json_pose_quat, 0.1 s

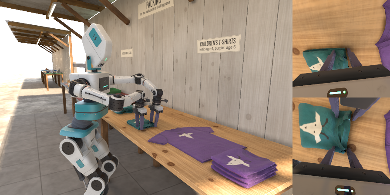R 409 2 21, -4 16 -99, 68 -72 -15, 50. L 502 93 19, -15 8 -99, 67 -72 -16, 50. Base. Camera 692 -1427 506, -16 97 -18, 99 16 0
{"right": {"position": [0.409, 0.002, 0.021], "rotation": [0.084, -0.927, -0.365, -0.009], "gripper": 0.050}, "left": {"position": [0.502, 0.093, 0.019], "rotation": [0.065, -0.926, -0.368, 0.056], "gripper": 0.050}, "base": [0.000, 0.000, 0.000]}

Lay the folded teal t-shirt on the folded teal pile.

{"right": {"position": [0.409, 0.002, 0.019]}, "left": {"position": [0.502, 0.093, 0.017]}}
